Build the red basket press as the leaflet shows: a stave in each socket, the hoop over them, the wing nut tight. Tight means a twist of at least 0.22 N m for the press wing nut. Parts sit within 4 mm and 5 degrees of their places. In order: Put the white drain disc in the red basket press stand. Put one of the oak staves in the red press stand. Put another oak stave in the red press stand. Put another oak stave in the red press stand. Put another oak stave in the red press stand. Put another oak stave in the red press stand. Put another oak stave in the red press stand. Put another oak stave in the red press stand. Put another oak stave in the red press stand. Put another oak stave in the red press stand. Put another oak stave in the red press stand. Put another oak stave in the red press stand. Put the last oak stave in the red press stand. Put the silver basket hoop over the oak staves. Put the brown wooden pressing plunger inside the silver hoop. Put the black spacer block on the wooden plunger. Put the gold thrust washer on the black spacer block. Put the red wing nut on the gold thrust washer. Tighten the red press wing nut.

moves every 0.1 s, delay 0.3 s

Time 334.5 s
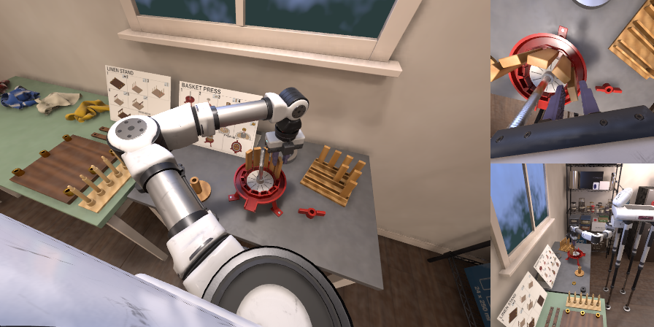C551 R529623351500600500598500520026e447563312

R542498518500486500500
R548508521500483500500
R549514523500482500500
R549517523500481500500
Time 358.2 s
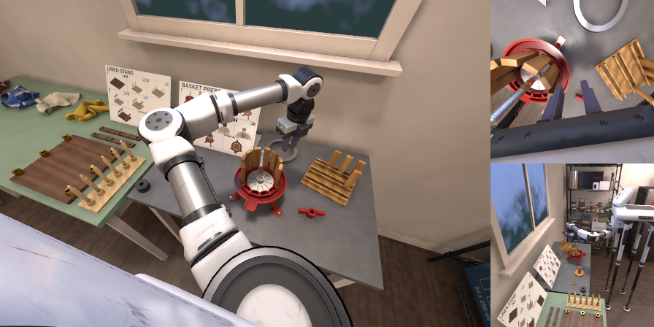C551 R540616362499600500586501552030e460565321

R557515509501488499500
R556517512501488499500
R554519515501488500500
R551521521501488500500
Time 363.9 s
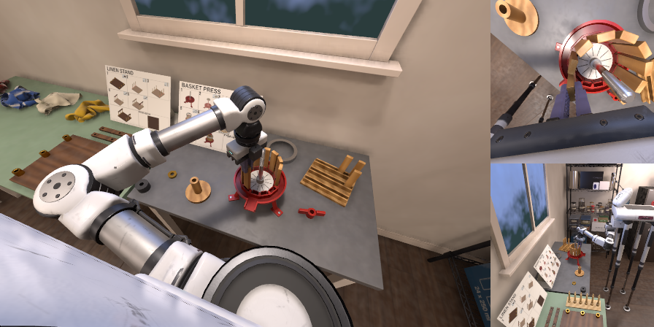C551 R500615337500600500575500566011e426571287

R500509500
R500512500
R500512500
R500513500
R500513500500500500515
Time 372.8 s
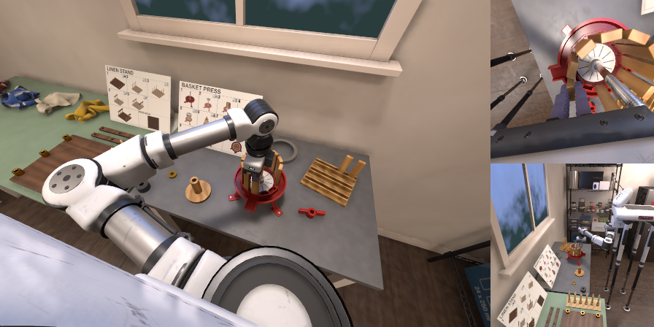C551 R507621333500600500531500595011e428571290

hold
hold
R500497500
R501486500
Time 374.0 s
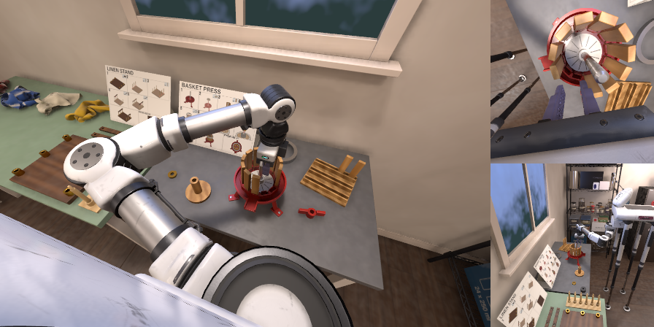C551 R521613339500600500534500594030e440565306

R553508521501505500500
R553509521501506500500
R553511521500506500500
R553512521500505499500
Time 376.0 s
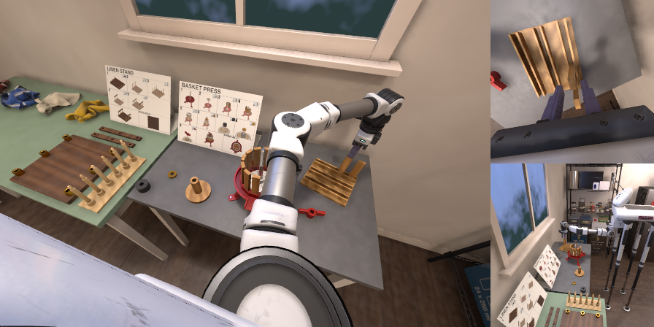C551 R606635373500600500558500581030e525574332

R500519499
R500511499
hold
hold
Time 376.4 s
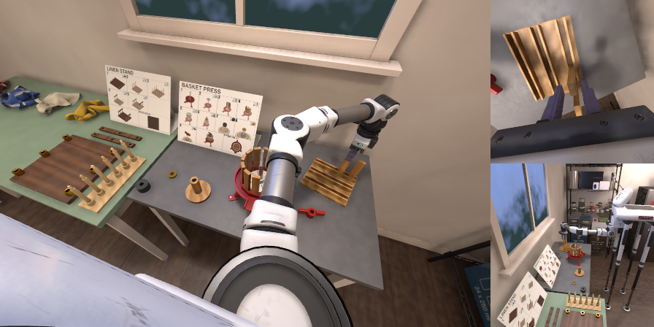C551 R606641373500600500558500581030e525577332

R500500500500500500470
hold
hold
hold
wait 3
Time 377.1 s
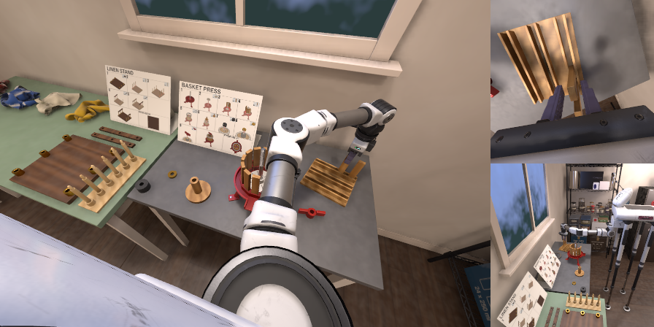C551 R606644373500600500558500581030e525579332

hold
R500493500
R500480500
R494472497
R483472490500499500500
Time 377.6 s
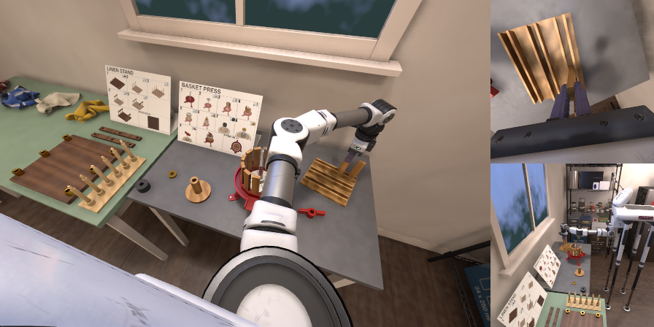C551 R606644373500600500558500581011e525579332

R470477483500495500500e459490506
R459478477499490500500e448490505
R453480474499486500500e443490502
R450481472499484500500e444490499
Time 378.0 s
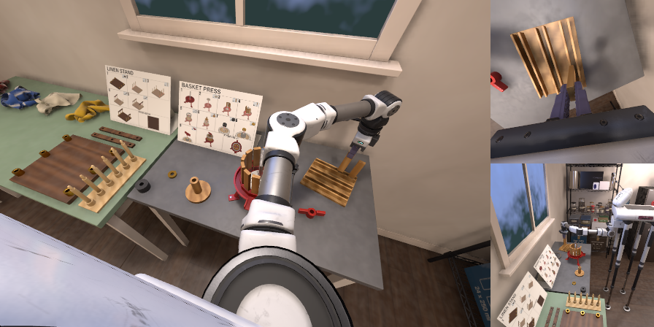C551 R603635371500600500558499582011e521574333

R450483471499484501500
R449484472499484501500
R449485473499484500500
R448485473499484500500
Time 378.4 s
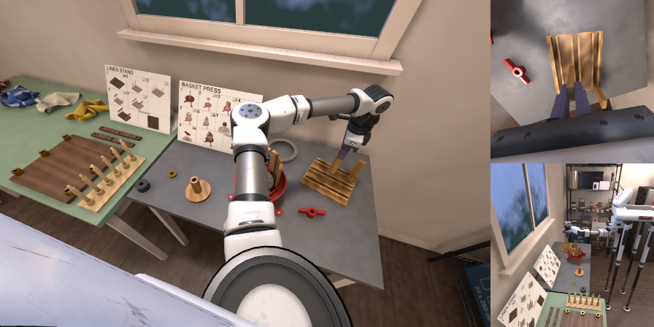C551 R583625360501600501540499591011e493568333

R448486473499485500500
R448486473499485501500
R448487474499484501500
R447488475499484500500
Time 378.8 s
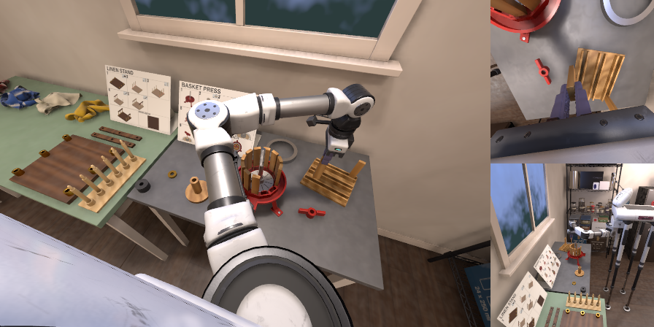C551 R565620350501600501522499598011e476565329

R446489476499484500500e450499466
R446489478499484500500
R447492482499486500500
R448496488499490500500
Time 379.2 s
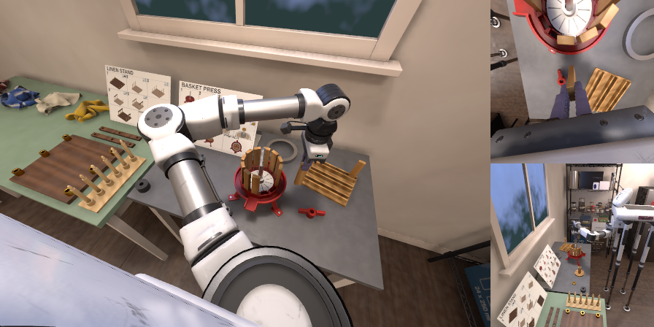C551 R544614339500600501501499600011e456562318

R459503495499495500500
R476512502
R491514504
R498508503
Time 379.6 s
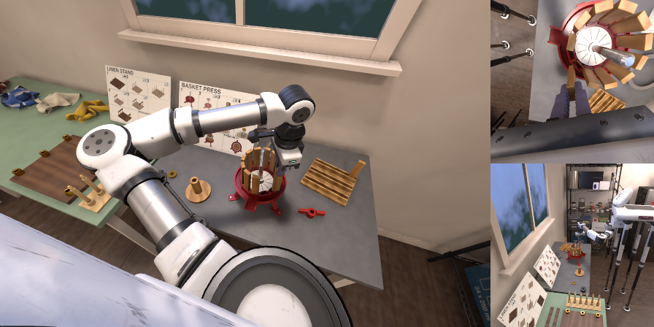C551 R520611331500600501481499598011e434564298

hold
hold
hold
R500505500
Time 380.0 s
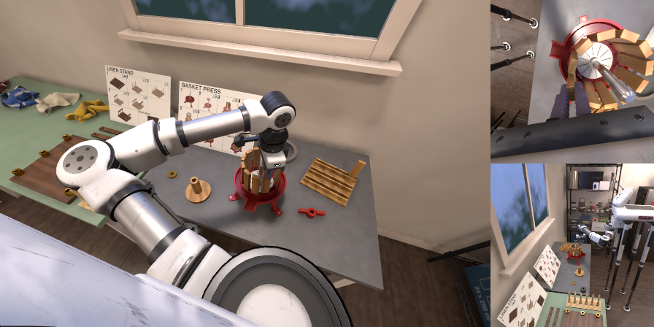C551 R516615332500600500480500598011e433566297

R500510500
R500512500
R500512500
R500513500
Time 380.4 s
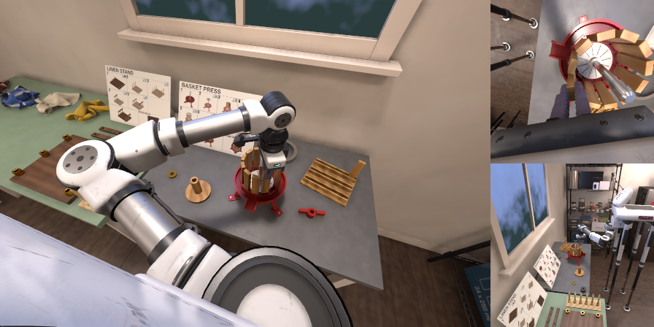C551 R516616332500600500481500598011e433566297

R500513500500499500515
R500509500
hold
hold
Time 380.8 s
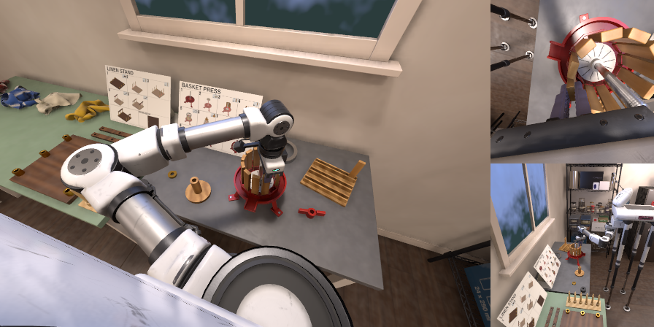C551 R516621332500600500480500598011e432568297

R500497500
R501486500
R504475502500501500500
R517475506500502500500
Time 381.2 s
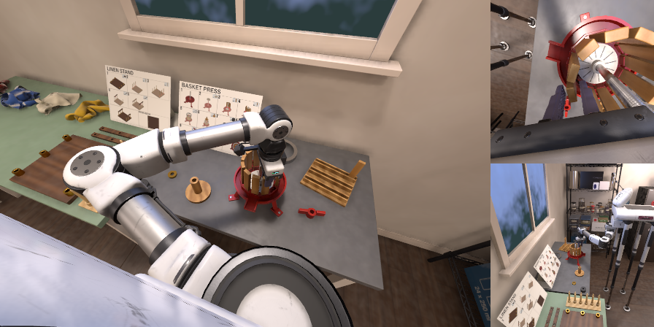C551 R516623332500600500480500598026e432569297

R532482510500504501504
R545492515500508501500
R551498517500512500500
R553503518500514499500
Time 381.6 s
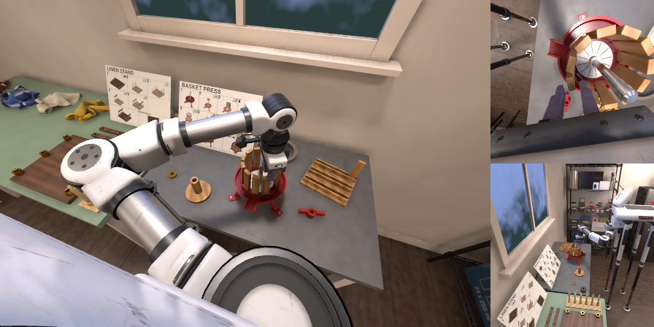C551 R518616333500600500481500598026e435565299

R554505517501515500500
R554508517501515500500
R554509518501514500500
R553510518500514499500
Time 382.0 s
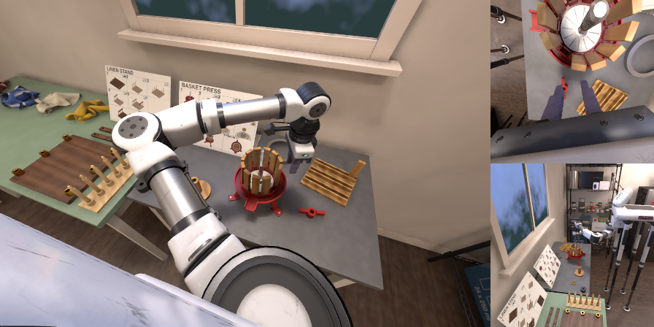C551 R538614340500600500496500600030e451563315

R553510518500514499500
R553511518501514499500
R553512518501514500500
R553513518501514500500
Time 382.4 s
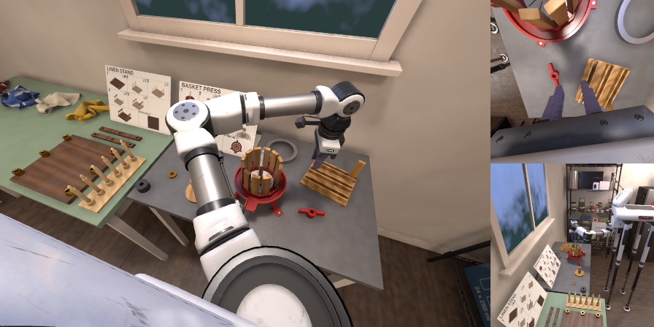C551 R560617347499600500516500599030e472564327

R553514518501514500500
R552515518501514499500
R552516518501514499500
R551517518501513499500
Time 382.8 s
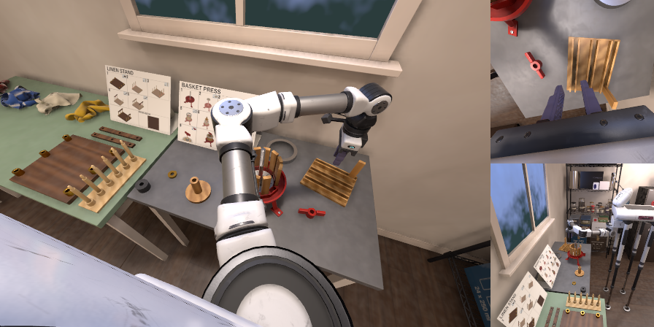C551 R582622354499600500535501594030e494567333

R549519517501512500500
R540520515
R529518511501503500500
R514511506
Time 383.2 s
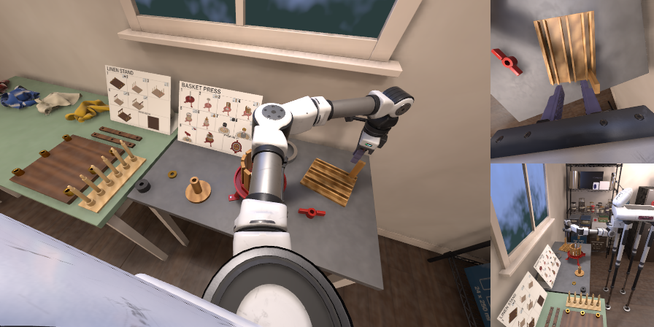C551 R603628361500600500553500585030e517570334

hold
R499500502
hold
R500502501
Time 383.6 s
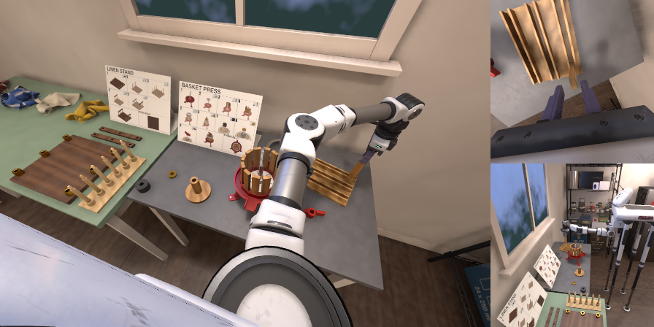C551 R616635366499600500558501581030e533574330

R500510500
R500518500500501499500
R500521499
R500519499500501500470
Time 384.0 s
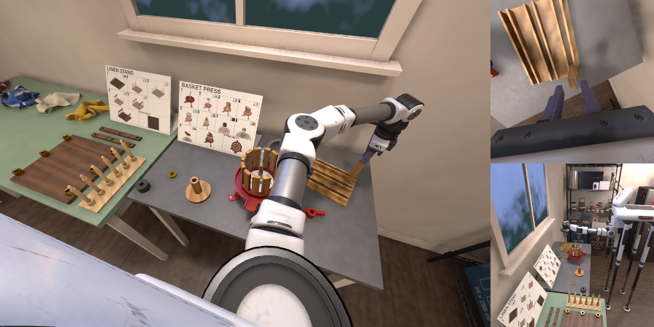C551 R616635366500600500558500581030e533574330

R500511499
R500504500
hold
hold
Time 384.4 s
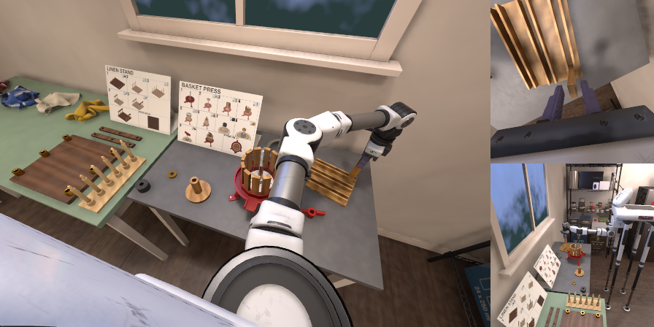C551 R616643366500600500559500581030e532578330

hold
hold
hold
R500498500
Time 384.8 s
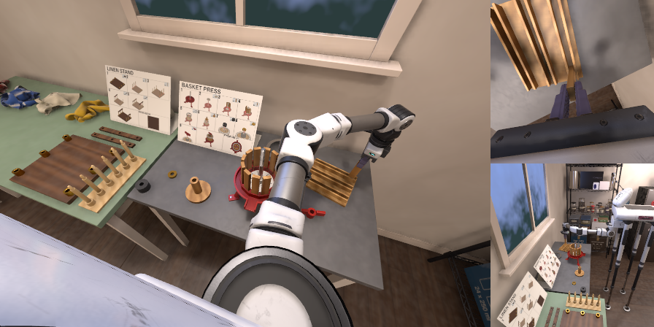C551 R616644366500600500559500581012e533579330

R500487500
R498475499
R489471495500499500500
R479475490499496500500
R466477484499488500500e457490509
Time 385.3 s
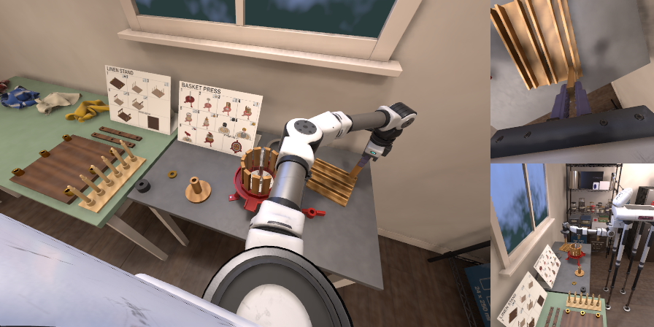C551 R616640366500600501559500581011e532578330

R457479480499480500500e450493509
R452480477499475500500e444491506
R451481477499474500500
R450483477499474500500
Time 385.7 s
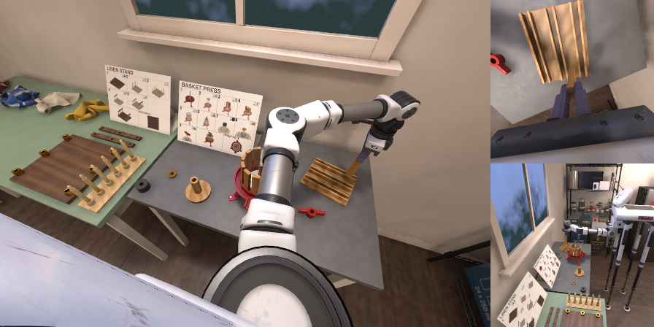C551 R606629361500600501550499587011e522571333

R449484478499474500500
R449484478499474501500
R449485478499474501500
R448486478499475500500
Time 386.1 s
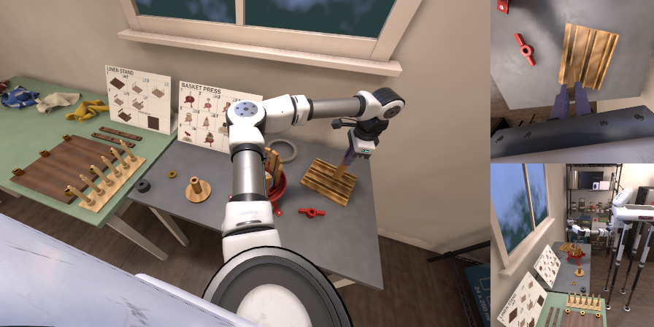C551 R583622351501600501512499599011e494567333

R447487479499475500500
R447488480499474500500
R447488481499474501500e450494475
R447490483499474501500
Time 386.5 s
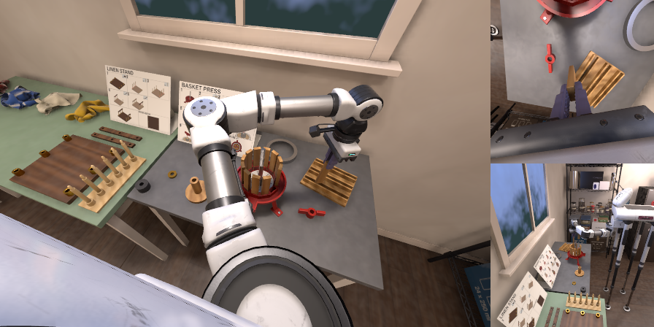C551 R565617343501600501481499598011e478563329

R446492485499475500500
R447495490499480500500
R451499495499487500500
R466508500499493500500
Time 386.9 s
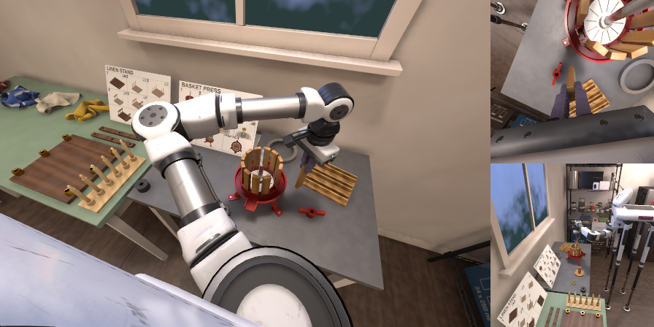C551 R543612335500600501447499585011e457560319

R482514503
R494511503
hold
hold
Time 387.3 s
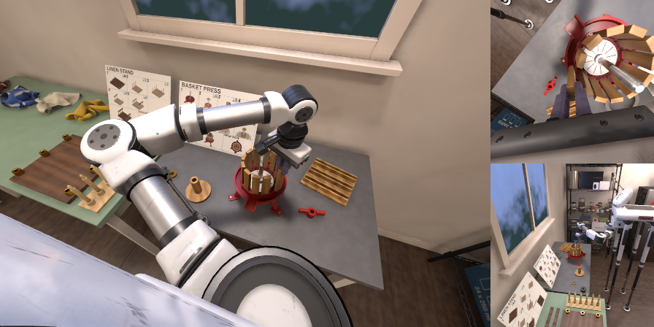C551 R526613333501600500434501575011e441561306

R500500500
R499501501
R496503504
R494506507
R495509506
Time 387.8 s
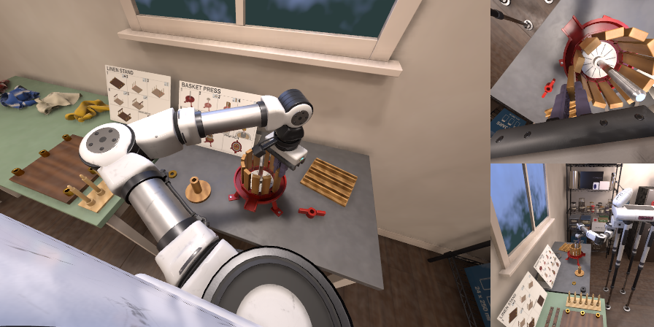C551 R525615334500600500434500575011e440562305

R498512503
R500515501
R500516500500500500515
R500511500
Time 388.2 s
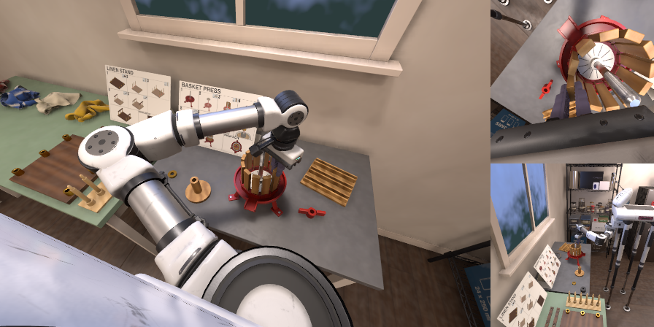C551 R523617336500600500434501575011e439564304

hold
hold
R500497500
R500483501
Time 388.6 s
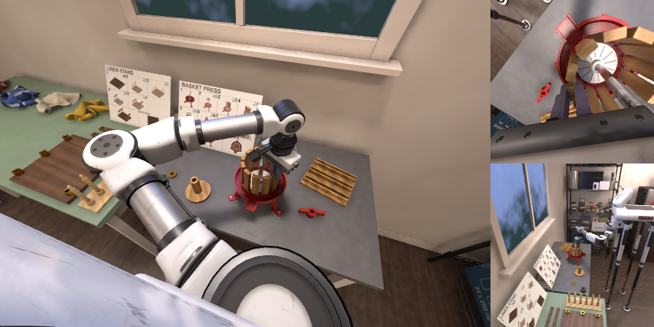C551 R523623336500600500434500575018e439566304

R502469505501501500500
R509468518501508500500
R516477533500517501517
R520494546500524501500
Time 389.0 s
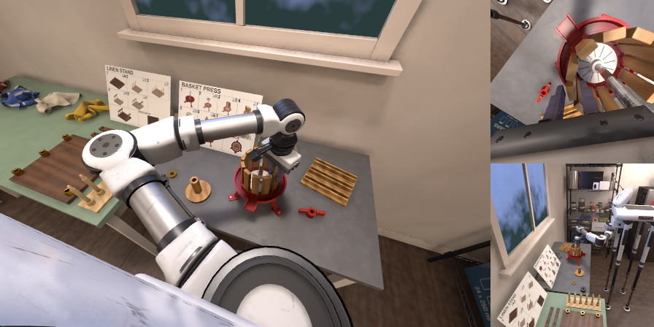C551 R523621336500600500434501575026e439565304

R520507551500528500500
R517518552500529500500
R513524552501530500500
R509530550501530500500
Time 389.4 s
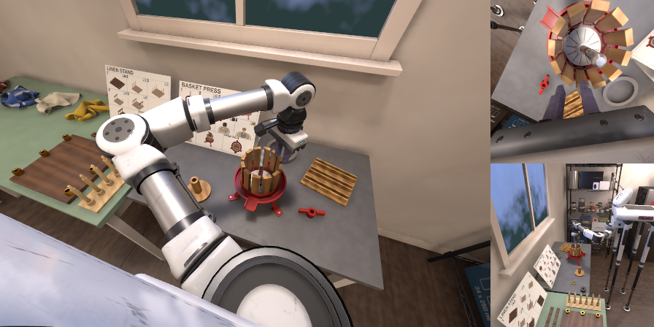C551 R529611348500600500450500587031e446561311

R505533548501530500500
R501537546501530500500
R498540544501530500500
R496544540501530500500
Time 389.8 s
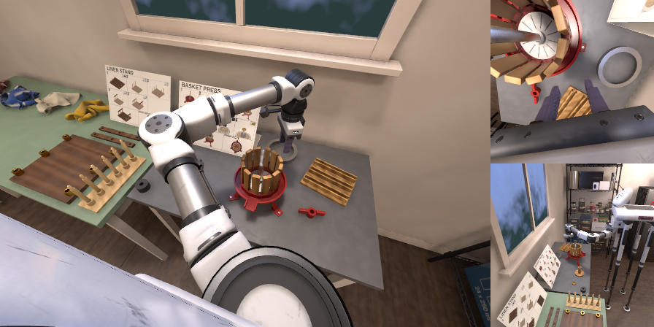C551 R534620369500600499490501599043e458567321

R496548535501529500500
R495551528501528500500
R496552522501525500500
R497546514501517500500
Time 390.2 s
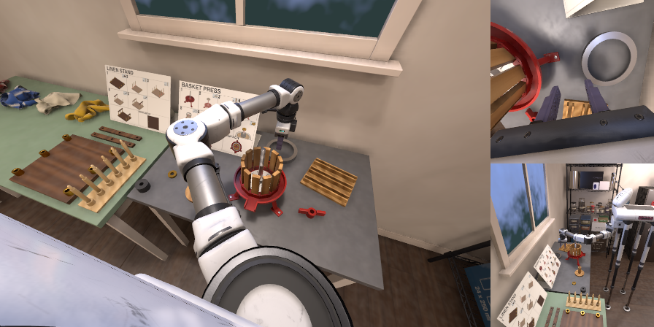C551 R534635386500600499531501595043e467576326

R499536507501508500500
R499520503
hold
hold
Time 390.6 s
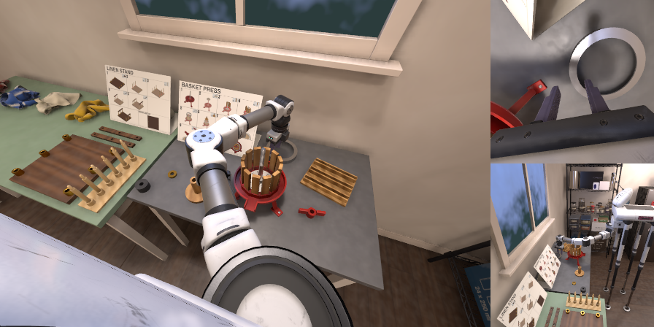C551 R532655396500600499561501579043e474585328

R500501500
hold
Re502492502
Re502481503
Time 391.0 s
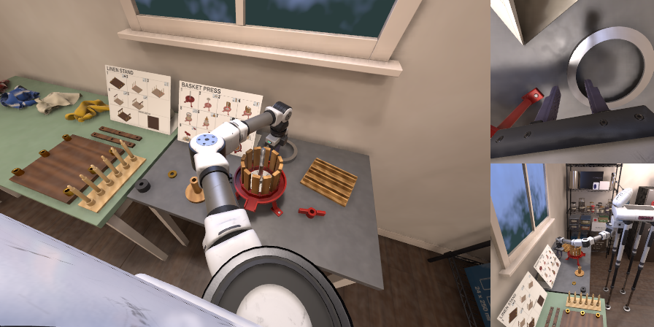C551 R532660397500600500562500578043e474588328

Re504472504
R499500499e506470504
Re507470503
Re507476502
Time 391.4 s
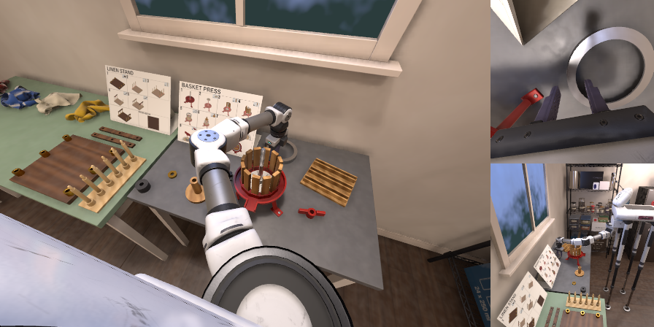C551 R532661397500600500562500578043e475582329

hold
hold
hold
hold
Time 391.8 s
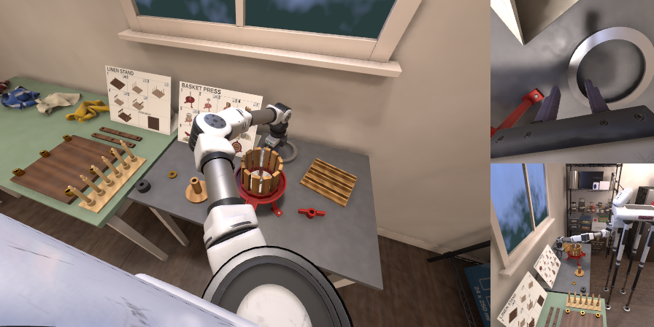C551 R532661397500600501562500578043e478573330

hold
R501509500
R502517499
R502521498
R501517499
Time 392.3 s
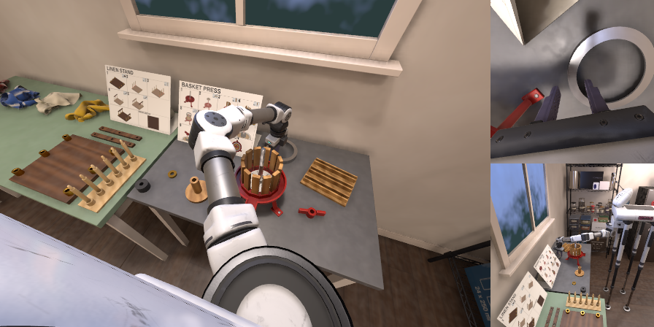C551 R532660396500600500562500578043e478572330

R500509500
R500503500
hold
R500500500500500500460
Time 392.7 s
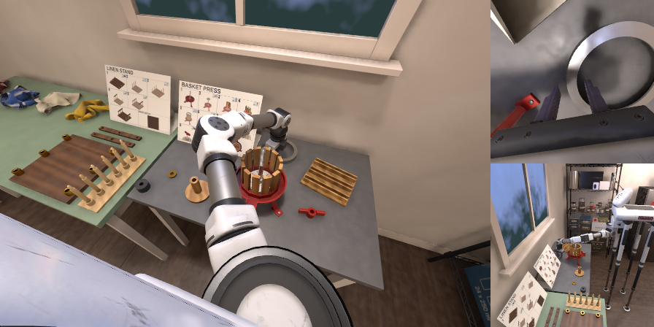C551 R533667396500600500562500578043e479576331

R500500500500500500460
R500500500500500500460
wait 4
R500500500500500500471
hold
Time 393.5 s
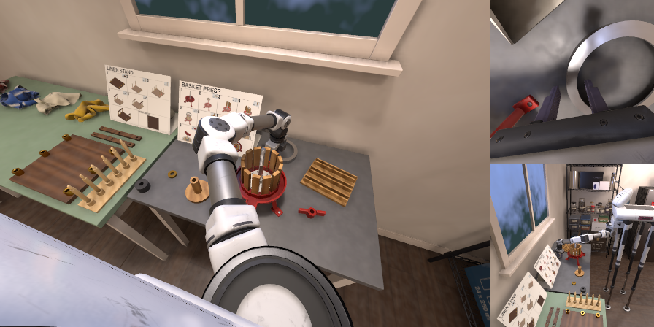C551 R533668396500600500562500578036e479577331

hold
R500490499
R499473499
R498455498501502499500
R495444494501505499500
